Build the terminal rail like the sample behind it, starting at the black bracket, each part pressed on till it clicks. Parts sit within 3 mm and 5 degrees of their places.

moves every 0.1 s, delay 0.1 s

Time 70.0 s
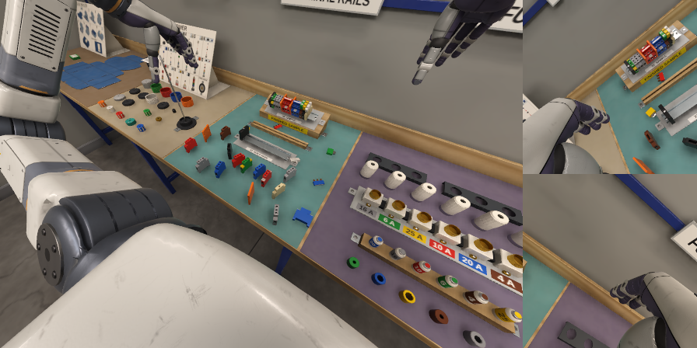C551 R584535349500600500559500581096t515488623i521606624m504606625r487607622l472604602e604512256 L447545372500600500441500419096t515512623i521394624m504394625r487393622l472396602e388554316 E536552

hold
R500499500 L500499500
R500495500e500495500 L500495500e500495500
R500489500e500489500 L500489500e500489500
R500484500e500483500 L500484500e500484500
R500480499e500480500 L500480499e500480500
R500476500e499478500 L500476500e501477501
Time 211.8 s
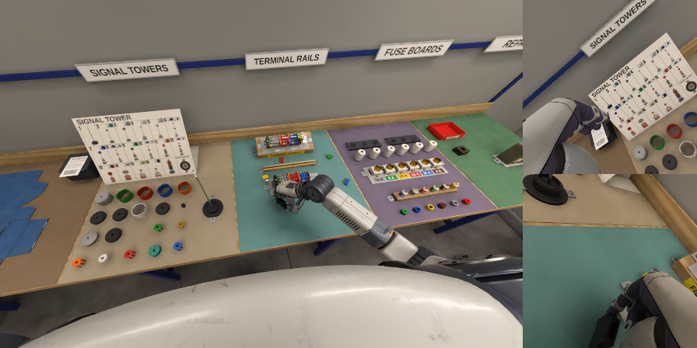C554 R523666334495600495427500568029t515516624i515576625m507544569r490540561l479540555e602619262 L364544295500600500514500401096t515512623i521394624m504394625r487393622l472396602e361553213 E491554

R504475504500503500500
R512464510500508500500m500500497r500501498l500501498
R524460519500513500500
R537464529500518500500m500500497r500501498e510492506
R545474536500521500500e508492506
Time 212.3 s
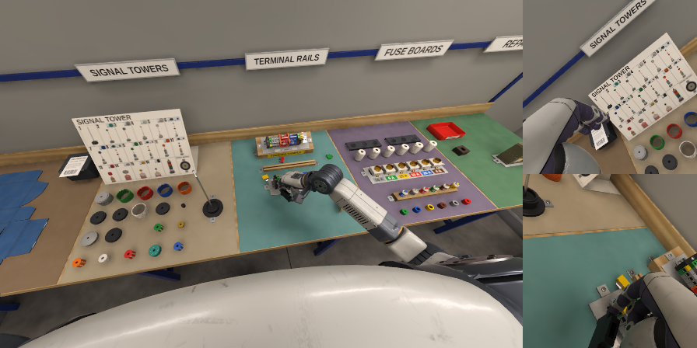C554 R531650340494600496437500578029t515516624i515576625m507544564r490541558l479540552e606615265 L364544295500600500514500401096t515512623i521394624m504394625r487393622l472396602e361553214 E491554

R550482540500522500500m500501499r499501499l500501499e507492507
R551492542500523500500
R550501542499524500500
R539515534500521499500r500502499
R518531519500514499500
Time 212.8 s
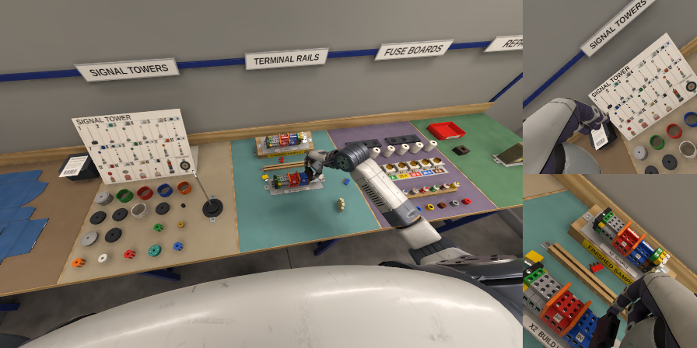C554 R557644361492600498475500597030t515516624i515576625m507545563r490542556l478541551e607613269 L364544295500600500514500401096t515512623i521394624m504394625r487393622l472396602e361553213 E491554

R502536507500507499500
R496530501
R496518499
R498508499501500500500
hold
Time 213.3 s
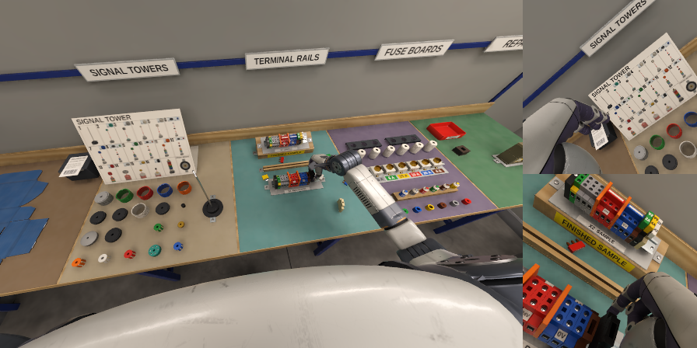C554 R559658364493600498484500599030t515516624i515576625m507545563r490543556l478541551e603617267 L364544295500600500514500401096t515512623i521394624m504394625r487393622l472396602e361553214 E491554

hold
hold
R497506500
R496511499
R497509499
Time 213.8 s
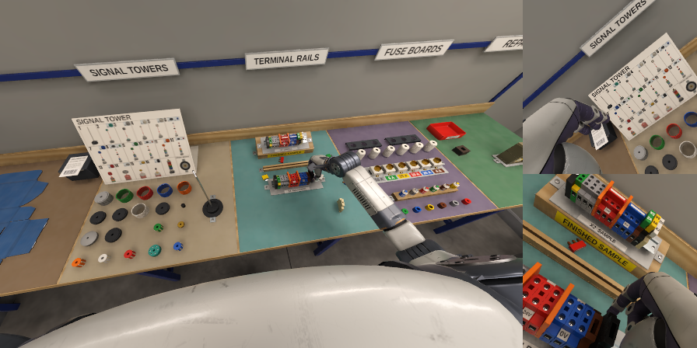C554 R558661364493600499484500599030t515516624i515576625m507545563r490543556l478541551e601618267 L364544295500600500514500401096t515512623i521394624m504394625r487393622l472396602e361553213 E491554

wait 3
Rt500506499i501494499
Rt500499500i500499500
Rt500498500i500502500
Rt500496500i500504500
Rt500494500i500507500m500499503r500499502l500499501
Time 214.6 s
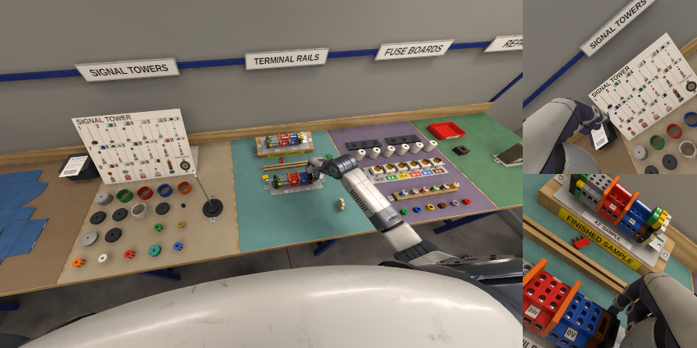C554 R557662364493600499484500599034t514513624i515578625m507545563r490543556l478541551e601618266 L364544295500600500514500401096t515512623i521394624m504394625r487393622l472396602e361553213 E491554

Rt500496500i500506500m500499507r500496504l501497503
Rm500498507r500499505l501498505
Rm500500506r500499503
R500495500t501500500m500500504r500501504l500500502
R500488500m500500503r500501503l500500502
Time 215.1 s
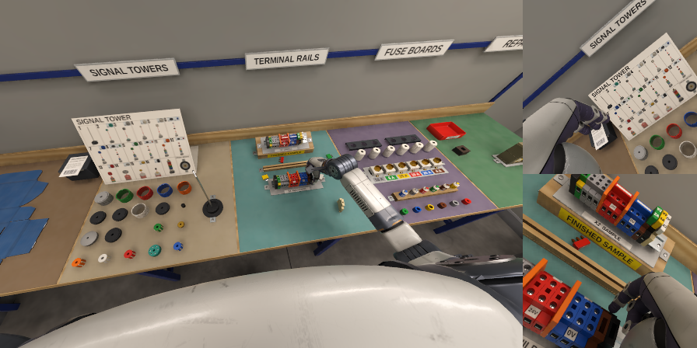C554 R557661364493600499484500599040t515509624i515584625m507544572r490541561l479539556e601618266 L364544295500600500514500401096t515512623i521394624m504394625r487393622l472396602e361553213 E491554

R500480505501500502500r500501503
R499476512502500505500r500500502l500500502
R498480518503500507500
R498491519504500508500r500499501l501500502
R498500515504500507500r500499501
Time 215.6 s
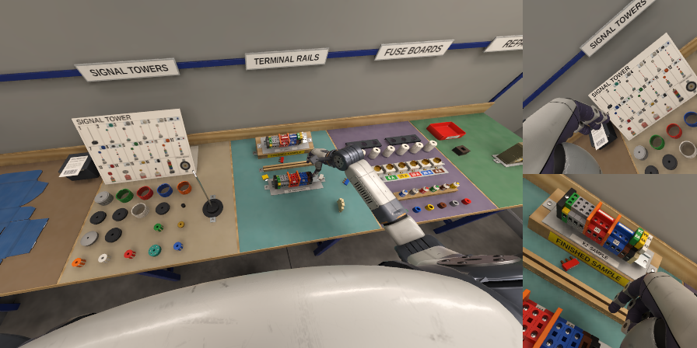C554 R556652371484599503484494599040t515509624i515584625m507543574r490541565l478539559e602616270 L364544295500600500514500401096t515512623i521394624m504394625r487393622l472396602e361553213 E491554

R499506508502500504500
R499508503501500502500r500499501
R500508501
R500509500
R500512500
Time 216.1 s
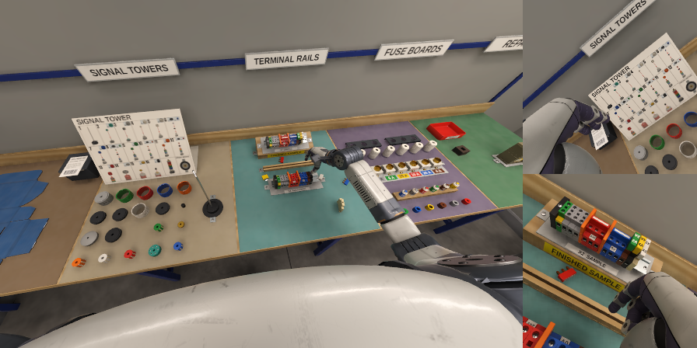C554 R556654374479598506485491598040t516508624i515584625m507543574r490540566l479539560e601617271 L364544295500600500514500401096t515512623i521394624m504394625r487393622l472396602e361553214 E491554

R500516499
R500519499t498502501
R499519499
R499519499
Rt497503501
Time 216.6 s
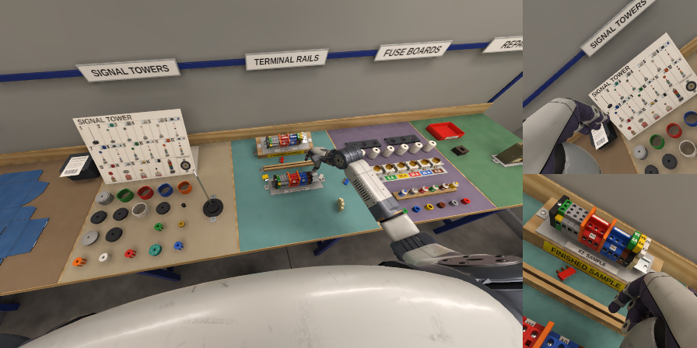C554 R556654375479598504484492598041t517508624i515584625m507543574r490540566l479539560e600617273 L364544296500600500514500401096t515512623i521394624m504394625r487393622l472396602e361553215 E491554

hold
Rt496503500
R499514498t496504500
R499505498
R501497496502501500500
R505490492502503499500t497502500
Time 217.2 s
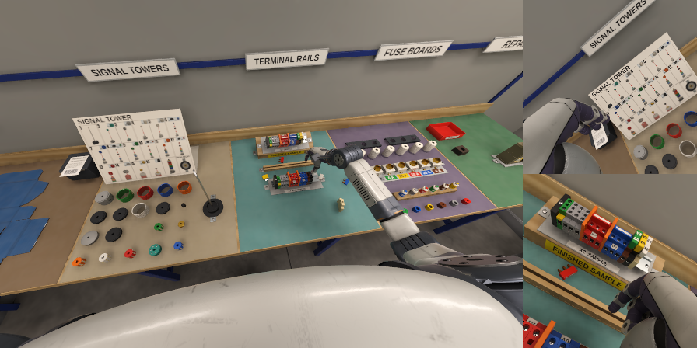C554 R556654373480598503484493599038t515511624i515584625m507543574r490540566l479539560e601617271 L364544295500600500514500401096t515512623i521394624m504394625r487393622l472396602e361553214 E491554

R514486482501504498500
R523488468500505497500t501498500
R529492458499507496500
R532497455498507496500t502498500
R534501454497507497500
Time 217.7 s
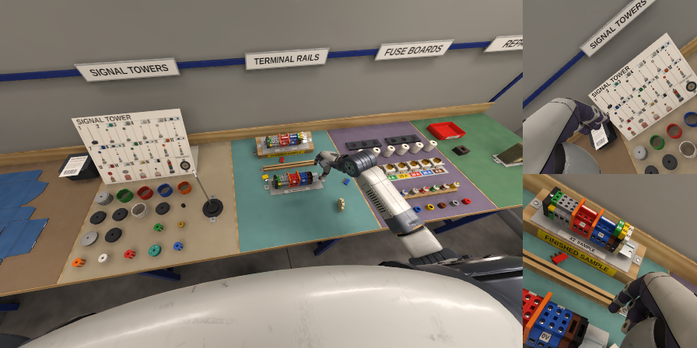C554 R568649356486599505495494600038t514510624i515584625m507543574r490540566l479539560e611614255 L364544295500600500514500401096t515512623i521394624m504394625r487393622l472396602e361553214 E491554

R534503454497507497500t501499500
R532506455497507496500
R529509459497506496500
R522513469498505497500
R514517482498503498500
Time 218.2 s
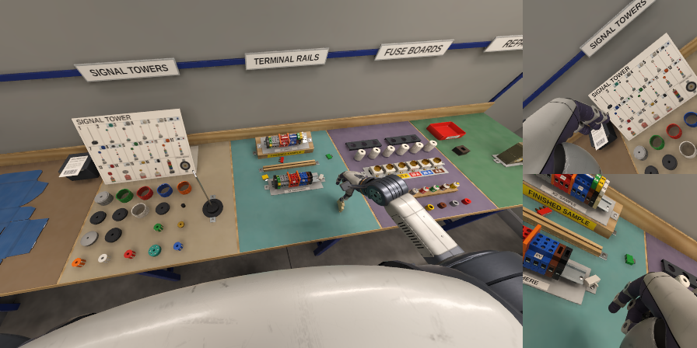C554 R583652335492600502506499600039t515510624i515584625m507543574r490540566l479539560e617606231 L364544295500600500514500401096t515512623i521394624m504394625r487393622l472396602e361553214 E491554

R507515492499502499500
R502508498
hold
hold
hold
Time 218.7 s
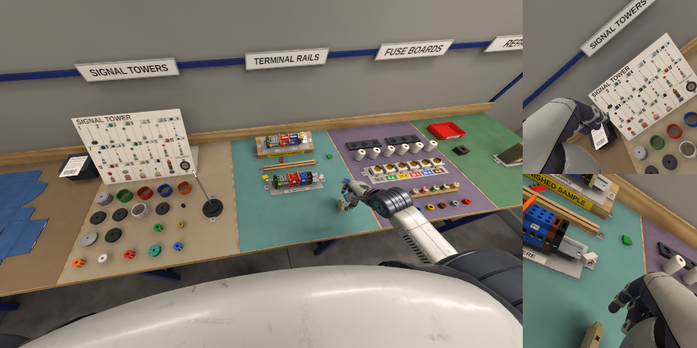C554 R586657331493600501508499600039t515510624i515584625m507543574r490540566l479539560e616607228 L364544295500600500514500401096t515512623i521394624m504394625r487393622l472396602e361553213 E491554

R500512500
R500524500
R500525500
R500516501
R500509500
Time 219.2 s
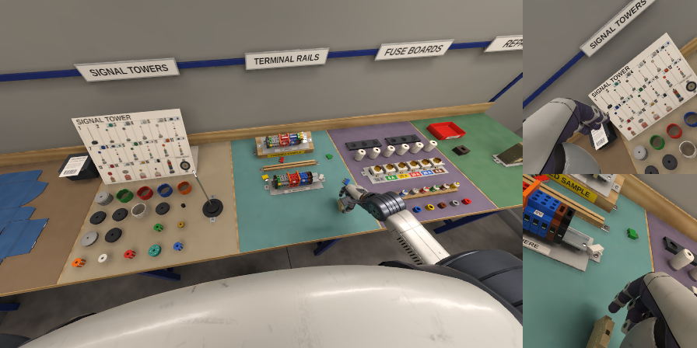C554 R586665331493600501508499600039t515510624i515584625m507543574r490540566l479539560e613610228 L364544295500600500514500401096t515512623i521394624m504394625r487393622l472396602e361553213 E491554

hold
hold
hold
Rt500505500i500495500
hold
Ri500495500
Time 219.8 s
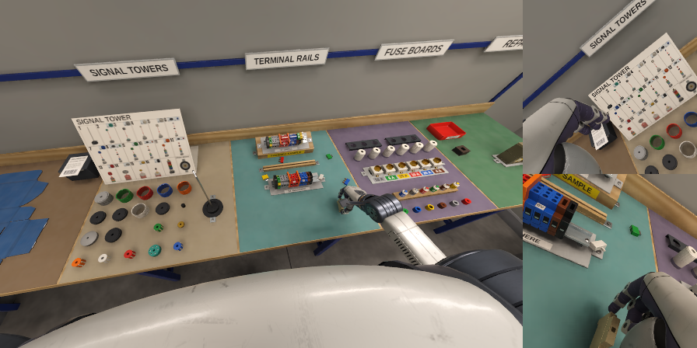C554 R586666331493600501508499600033t515514624i515580625m507543574r490540566l479539560e613610228 L364544295500600500514500401096t515512623i521394624m504394625r487393622l472396602e361553214 E491554

Rt500504500i500495500
Ri500495500
Rt500499500i500499500
Rt501503500i501496500r500500499
Rt501508499i501492499m500500498r500500497l500500498
Rt501512498i501489498m500500497
Rm500500497r500500497l501500497
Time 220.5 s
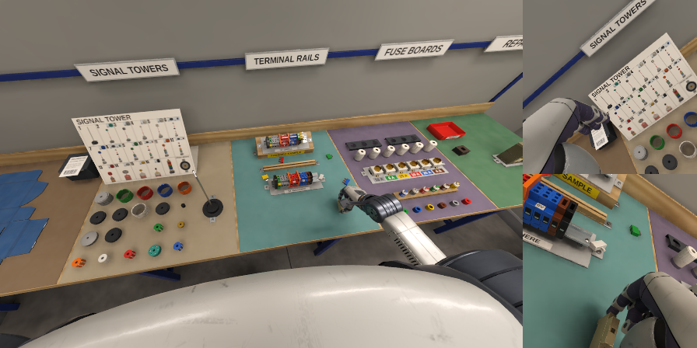C554 R586666331493600501508499600030t515515624i515576625m507543573r490540564l479539558e613610228 L364544295500600500514500401096t515512623i521394624m504394625r487393622l472396602e361553214 E491554

R500498500t500513498i501488498m500500497r500500497
R500491500m500500497r500500497l501501497
R499481502m500500497r500500497
R492470513500497500500m500500497r500500497l500500498
R483462525499494500500m500500497r500501497l500500498
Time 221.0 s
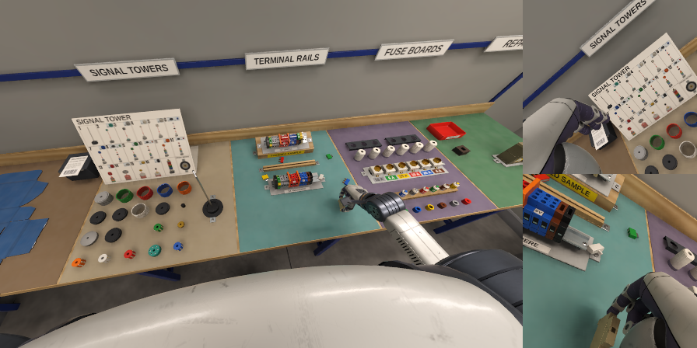C554 R585659334493600501507499600029t515516624i515576625m507543567r491540560l479540554e615608231 L364544295500600500514500401096t515512623i521394624m504394625r487393622l472396602e361553214 E491554

R474466539499492500500
R467474551500491500500m500500497l500501498
R463485556500490500500m500501498r499501499
R462494554500490500500
R468511539500492501500
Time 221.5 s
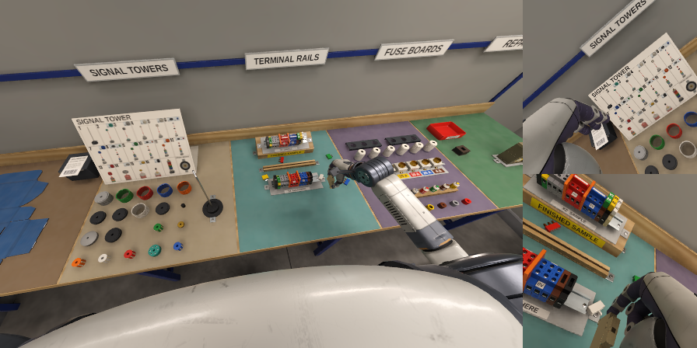C554 R570647356493600499492500600029t515516624i515576625m507544563r490541557l479541552e611612262 L364544295500600500514500401096t515512623i521394624m504394625r487393622l472396602e361553213 E491554

R476526523501494501500m500501499r500501499l500501499
R486529509
R493522502
R498512499
R499505499500500500500
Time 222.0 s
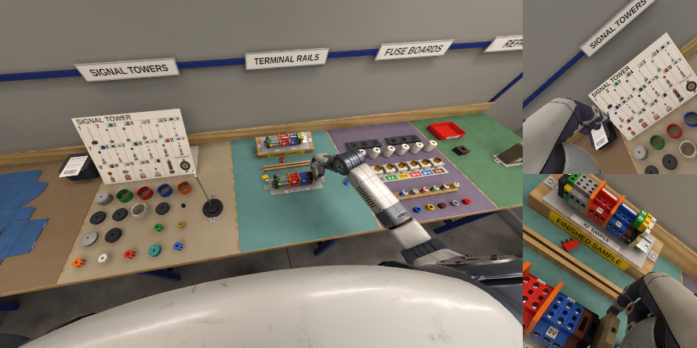C554 R561658365493600499485500599030t515516624i515576625m507545563r490542556l478542551e604616267 L364544295500600500514500401096t515512623i521394624m504394625r487393622l472396602e361553214 E491554

hold
R500500500
R500501500
R499506500
R498511499500499500500
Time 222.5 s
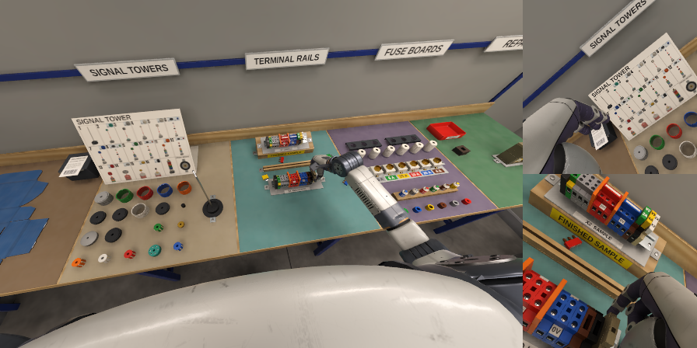C554 R561660365493600499485500599030t515516624i515576625m507545562r490542556l478542551e604616267 L364544295500600500514500401096t515512623i521394624m504394625r487393622l472396602e361553214 E491554

R498508499
R499503500
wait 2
Rt501509499i501491499r500501500
Rt500503500i500497500
Rt500499500i500501500r500499500
Rt500497500i500503500r500499500
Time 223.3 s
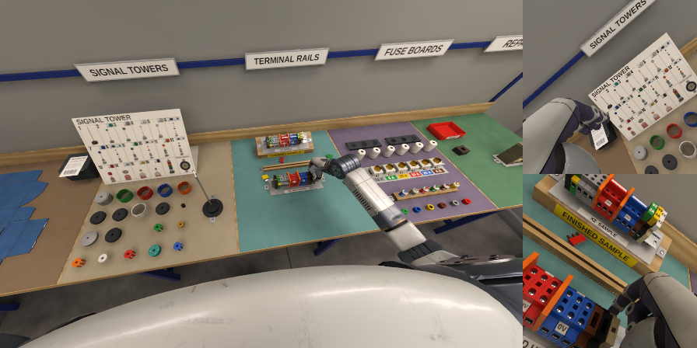C554 R560662365493600499484500599032t515514624i515577625m507545563r490542556l478542551e603617266 L364544295500600500514500401096t515512623i521394624m504394625r487393622l472396602e361553213 E491554

Rt500495500i500505500
Rt500494500i500507500m500499505r500500503l500500503
Rt500497500i500505500m500498507r500499504l500499503
Rm500499508r500499507l501498506
R500499500m500500506l500499504
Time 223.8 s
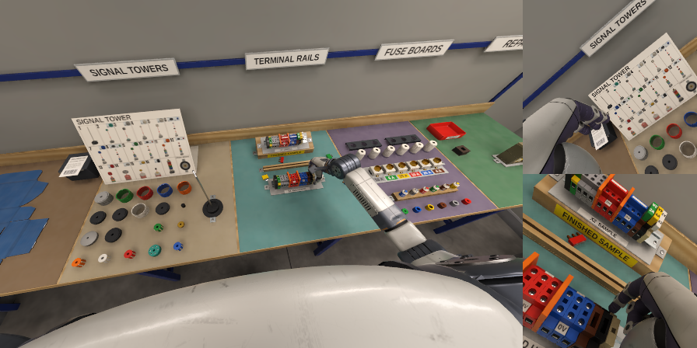C554 R560662365493600499484500599039t515509624i515584625m507543570r490540562l479540556e603617266 L364544295500600500514500401096t515512623i521394624m504394625r487393622l472396602e361553213 E491554

R500492500m500500504r500500504l500500503
R500484502500500501500m500500503l500500502
R499477508502500504500r500500502
R498476515503500506500
R498485519504500507500l500500501
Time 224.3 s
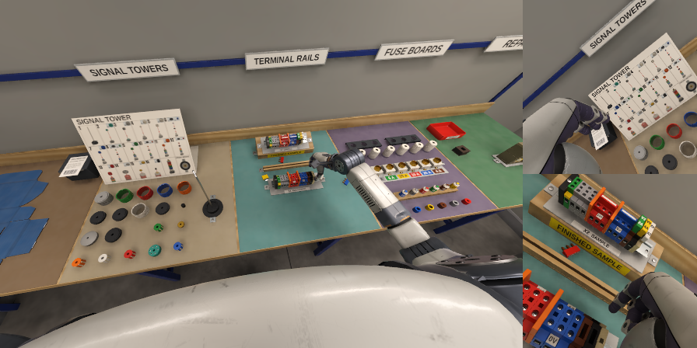C554 R559653368488599501484497599039t515509624i515584625m507543574r490541566l478540558e604615269 L364544295500600500514500401096t515512623i521394624m504394625r487393622l472396602e361553214 E491554

R499495518504500508500
R499503512503500506500
R500507506l501499501
R500509502
R499508500
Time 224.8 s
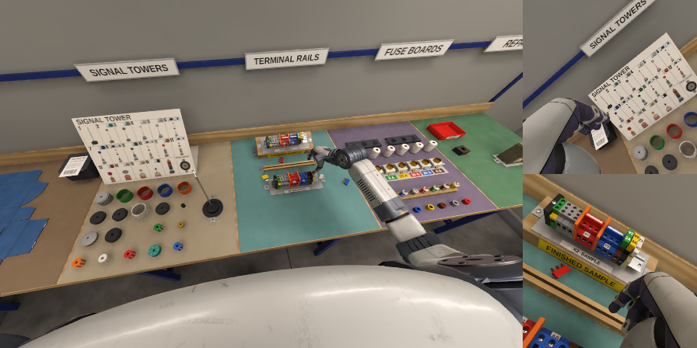C554 R559654374480598506485491598040t514509624i515584625m507543574r490541566l479539560e603616271 L364544295500600500514500401096t515512623i521394624m504394625r487393622l472396602e361553214 E491554

R499511499
R500515499
R500518499t501500501
R499520499
R499520499500500501500t501501501
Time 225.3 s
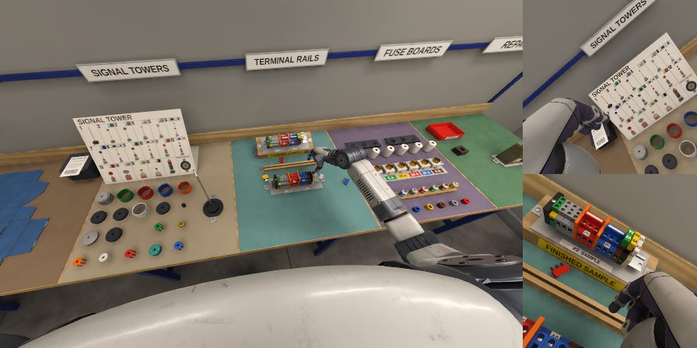C554 R559654375481598505485492598040t515509624i515584625m507543574r490540566l479539560e602616273 L364544296500600500514500401096t515512623i521394624m504394625r487393622l472396602e361553215 E491554

hold
hold
hold
R499510498t500506501i500495500
R499500498501501500500
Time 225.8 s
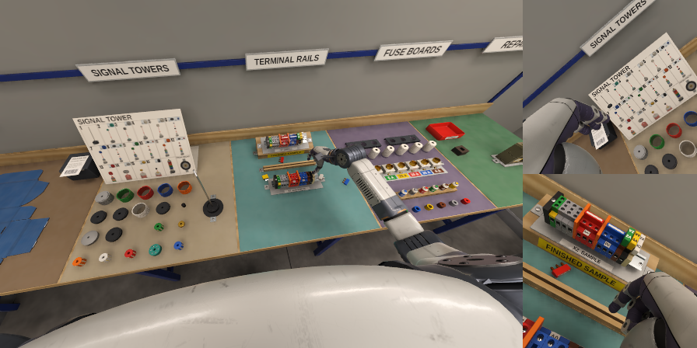C554 R559654375480598504484493599038t515510624i515583625m507543574r490540566l479539560e603616273 L364544296500600500514500401096t515512623i521394624m504394625r487393622l472396602e361553215 E491554

R501490499502503500500t500504500i500495500
R504482499503507500500i500495500
R512483494503518498500t500503500i500495500
R521490491502528495500t500503500i500495500
R525498490501532494500t500504500i500495500e478518483
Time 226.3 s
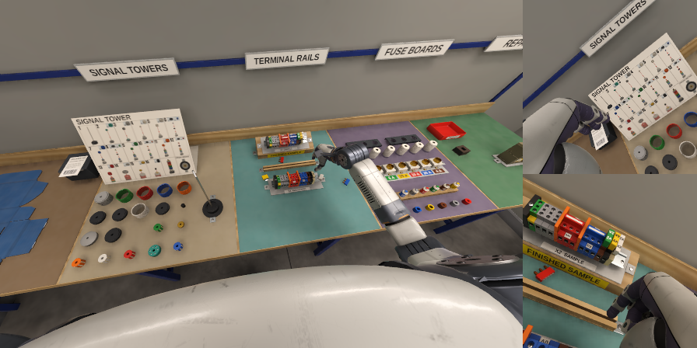C554 R564648372486598511509490599028t515516624i515575625m507543574r490540566l479539560e600618267 L364544295500600500514500401096t515512623i521394624m504394625r487393622l472396602e361553214 E491554

R525503492501531495500t500504500i500495500
R520509494500526496500t500504500i500495500
R514511496500520496500t500504500i500495500
R507508497500511497500t500505500i500495500
R502503499500504499500t500505500i500495500
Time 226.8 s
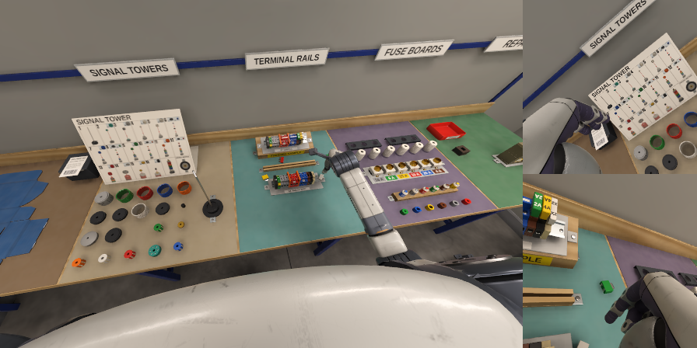C554 R574651369498599515547488588019t515522624i515567625m507543574r490540566l479539560e590625263 L364544295500600500514500401096t515512623i521394624m504394625r487393622l472396602e361553213 E491554

Rt500505500i500495500
Rt500505500i501495500
Rt500505500i501494500
Rt500505500i501495500
Rt500505500i500495500
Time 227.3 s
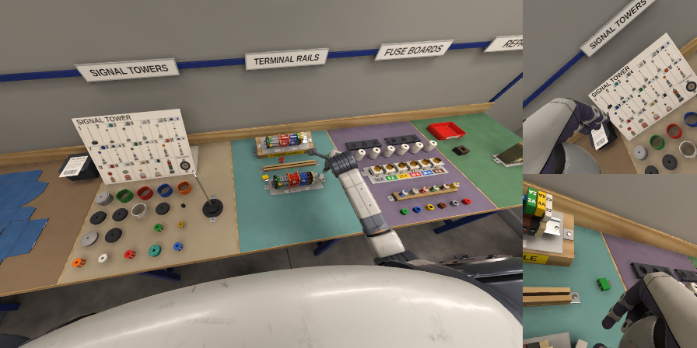C554 R574652369498599515547488587007t515530625i516559626m507543574r490540566l479539560e590625263 L364544295500600500514500401096t515512623i521394624m504394625r487393622l472396602e361553213 E491554

Rt500505500
Rt500505500i500498500
R500500500t500505500
Rt500507498i501493498m499500499r500500499l500500499
Rt500501500i500499500m499500500r499500500
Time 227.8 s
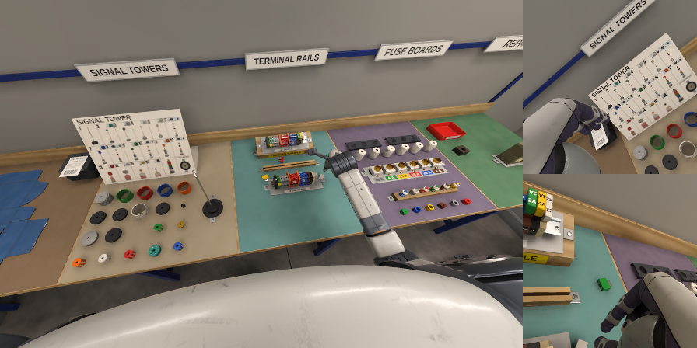C554 R574652369498599515547488587000t515539624i517553625m506543574r490540566l479539559e590625263 L364544295500600500514500401096t515512623i521394624m504394625r487393622l472396602e361553213 E491554

Rt500500501i500501500
R500508500t500499501r500500501
R500523500
R500531500
R500527500
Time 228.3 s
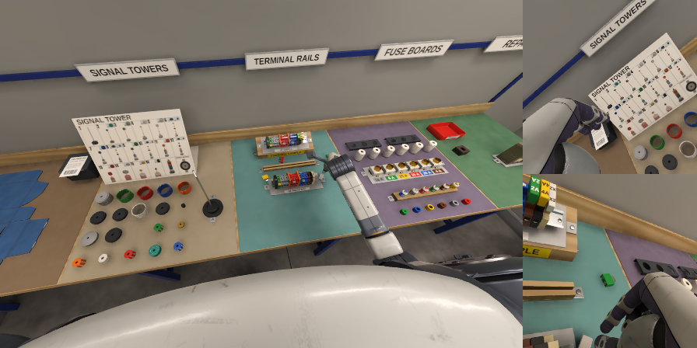C554 R574659369498599515547488587000t515538625i516555625m506544574r490540566l479539559e589626261 L364544295500600500514500401096t515512623i521394624m504394625r487393622l472396602e361553213 E491554

R500521500
R500517500
R500512500
R500507500
hold
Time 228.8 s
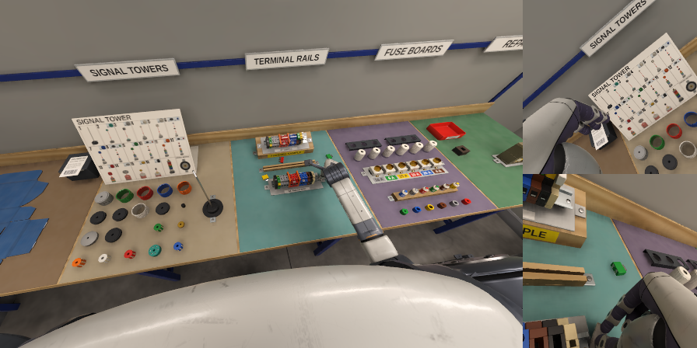C554 R574667369498599515547488587000t515539624i516555625m506544574r490540566l479539559e587627260 L364544295500600500514500401096t515512623i521394624m504394625r487393622l472396602e361553214 E491554

hold
hold
Rt500498500
hold
R503503502
R506503504
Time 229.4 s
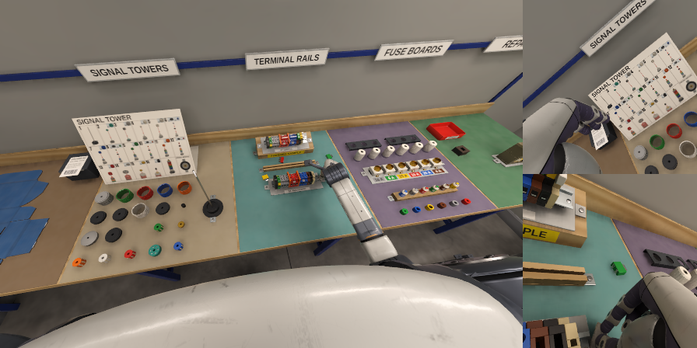C554 R574667370498599515547488587000t516537624i516555625m506544574r490540566l479539559e587627261 L364544295500600500514500401096t515512623i521394624m504394625r487393622l472396602e361553214 E491554

R508503505
R509504506t499500500
R510505508
R511504508t498498501
R511502508
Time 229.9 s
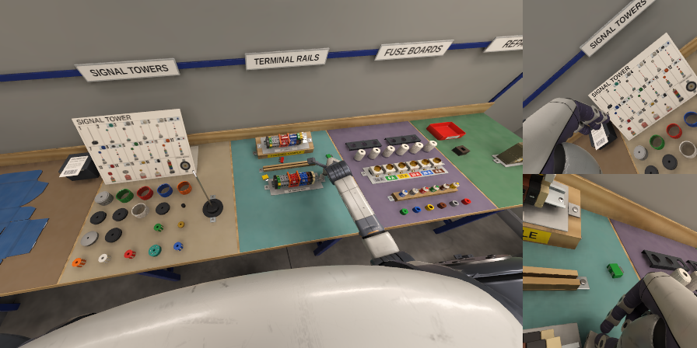C554 R579667373498599515547488587000t516539624i516555625m506544574r490540566l479539559e588626263 L364544295500600500514500401096t515512623i521394624m504394625r487393622l472396602e361553214 E491554

R511501508t498498501
R510501508
R508499506
R504493503t501501499
R501487501e506496503
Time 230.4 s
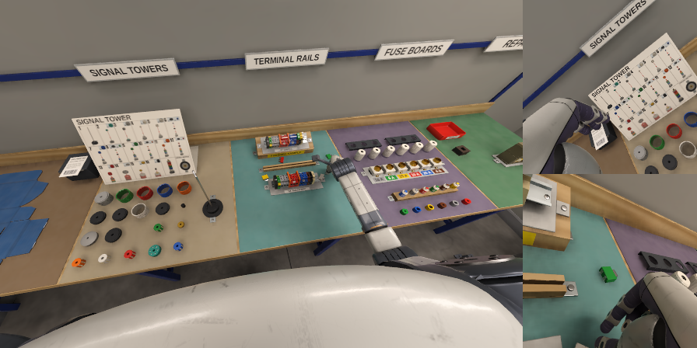C554 R582666376498599515547488587000t515537624i516555625m506544574r490540566l479539559e590625265 L364544295500600500514500401096t515512623i521394624m504394625r487393622l472396602e361553213 E491554

R500481500
R500478500
R500476500
R500476500
R500484501
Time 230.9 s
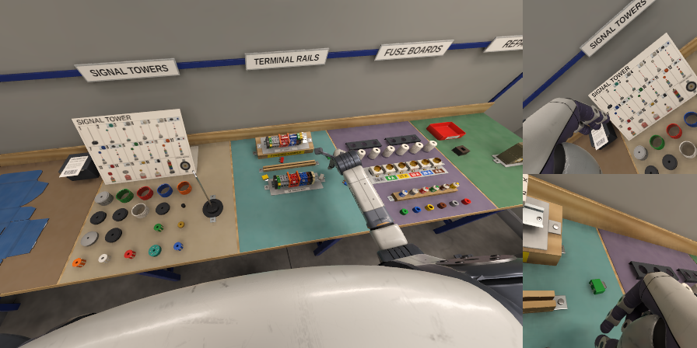C554 R582655376498599515547488587000t515538624i516555625m506544574r490540566l479539559e593623267 L364544295500600500514500401096t515512623i521394624m504394625r487393622l472396602e361553213 E491554

hold
hold
hold
hold
R498502496498498502500t500493500i499508500
R496503494497496506500t500481500i499519500
